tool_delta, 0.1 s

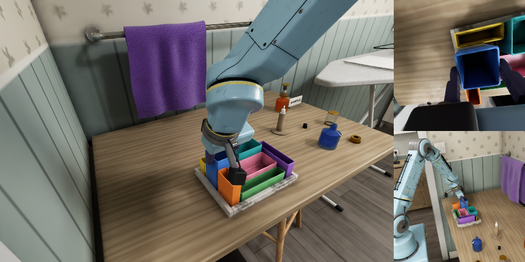R 22 286 346, -16 94 30, 88 0 47, 53. Base. Camera 385, -2 52 85, 100 4 0

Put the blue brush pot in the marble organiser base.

R499500502500500500490 B500500500
